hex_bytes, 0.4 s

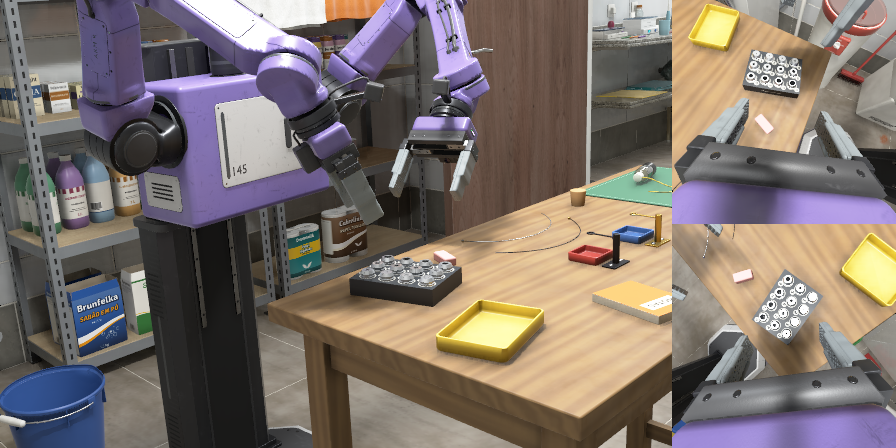R 15 273 1084, 40 91 9, 23 -1 -97, 94. L 121 289 1220, -38 69 -62, -85 1 53, 94. Camera 405, -2 27 96, 100 7 0

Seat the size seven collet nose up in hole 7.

8007F97FB8008008010008018047F77F97F27EA000
